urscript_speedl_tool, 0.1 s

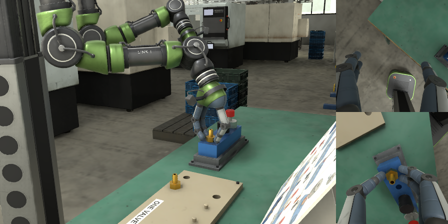R 109 318 903, -2 100 0, -66 -1 75, 28, tips 0 -23 145, 12 22 147, -12 22 146. L 121 178 1344, 37 93 7, 9 4 -100, 126, tips 0 75 145, 12 -74 147, -12 -74 147. Base. Camera 397, -1 26 97, 100 3 0

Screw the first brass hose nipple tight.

speedl(in_tool([-0.004, -0.003, -0.008, 0.02, 0.04, -1.81]), a=5) # right
rq_move(195) # right
set_thumb([0.000, 0.000, 0.000]) # right
set_index([0.000, 0.000, 0.000]) # right
set_middle([0.000, 0.012, 0.001]) # right
speedl(in_tool([0.000, 0.000, 0.000, 0.00, 0.00, 0.00]), a=5) # left
rq_move(0) # left
set_thumb([0.000, 0.000, 0.000]) # left
set_index([0.000, 0.000, 0.000]) # left
set_middle([0.000, 0.000, 0.000]) # left
set_base([0.000, 0.000, 0.00])
